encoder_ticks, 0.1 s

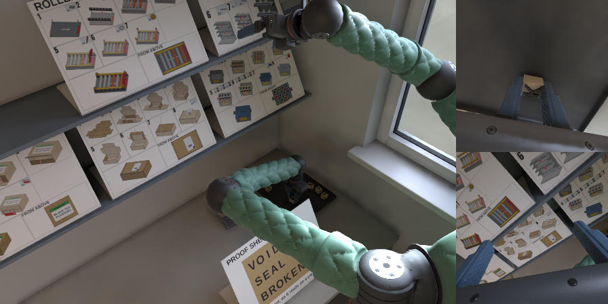R joints 115 -14 -52 80 56 -92 86, 590 440 945, 69 52 -51, 29 -84 -46, 110. L joints 82 41 -110 90 82 -65 -4, 811 241 31, 0 0 -100, -83 -56 0, 25. Torso joints 870. Base. Camera -372 644 1442, 74 -8 -67, -15 -99 -5
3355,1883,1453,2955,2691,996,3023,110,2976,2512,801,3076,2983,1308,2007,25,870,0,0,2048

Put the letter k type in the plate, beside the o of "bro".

3355,1883,1453,2956,2691,995,3024,110,2995,2519,799,3092,2993,1297,2013,0,870,0,0,2048
